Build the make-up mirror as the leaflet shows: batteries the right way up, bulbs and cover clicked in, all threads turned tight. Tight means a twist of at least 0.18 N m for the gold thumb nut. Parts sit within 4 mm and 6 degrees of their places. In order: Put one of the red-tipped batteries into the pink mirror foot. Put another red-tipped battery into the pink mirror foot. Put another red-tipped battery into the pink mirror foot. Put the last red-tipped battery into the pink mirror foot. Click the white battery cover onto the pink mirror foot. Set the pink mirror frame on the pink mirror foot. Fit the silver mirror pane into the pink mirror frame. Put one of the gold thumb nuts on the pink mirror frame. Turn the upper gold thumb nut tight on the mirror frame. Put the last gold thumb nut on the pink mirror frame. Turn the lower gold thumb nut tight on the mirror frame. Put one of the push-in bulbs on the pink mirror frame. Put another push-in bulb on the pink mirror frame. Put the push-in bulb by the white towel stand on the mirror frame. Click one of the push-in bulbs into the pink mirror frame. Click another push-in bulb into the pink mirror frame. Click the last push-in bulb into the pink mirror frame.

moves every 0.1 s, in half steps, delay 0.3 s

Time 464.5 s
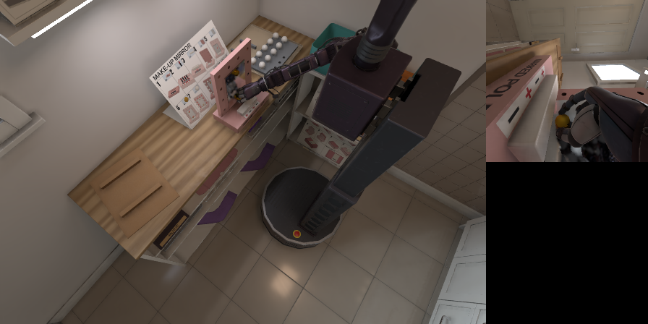C564 R484732449424561522446458427010t510523604i517554605m506536555r492534550l482533545e588684462

Ri499503500
hold
Rt500498500m500500502r500500501l500500501
Rt500499500i500501500m500500503r500500502
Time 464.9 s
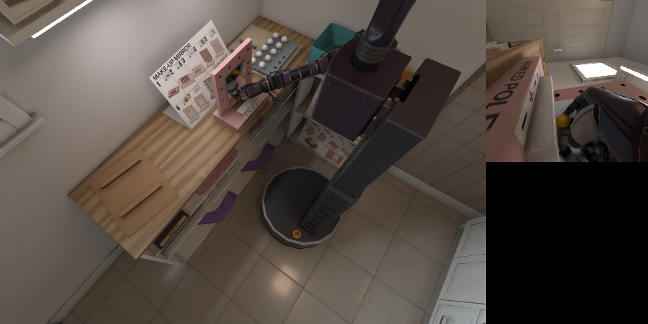C564 R484732450420558518448450431015t512519604i513558605m506536557r492534552l482533546e589687459

Rm500500504r500500503l500500501
Ri500501500m500500502r500500502l500500501
Ri500501500m500500502l500500501
Rr500500501l500500501
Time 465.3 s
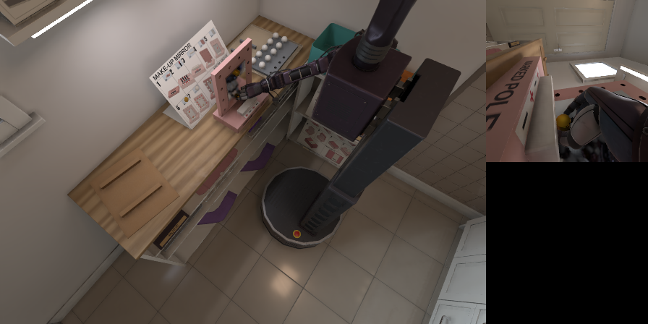C564 R484732450420558518448450431017t512518604i513559605m506536560r492533553l482533547e589687459

Rl500500501
Rl500500501
hold
Rl501500501
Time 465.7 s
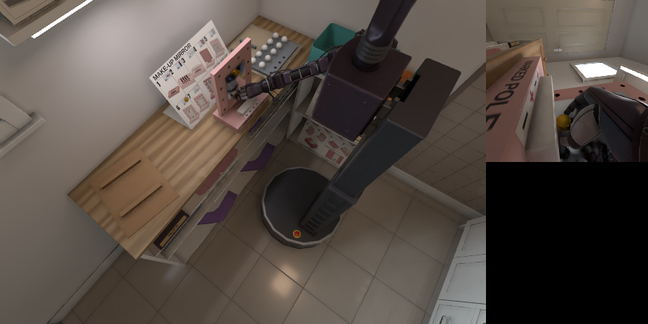C564 R484732450420558518448450431017t512518604i513560605m506536562r492533555l482533549e589687459

R498500498502500498500
R494498496524498482500
R493496491551498460500
R493496491566500449500
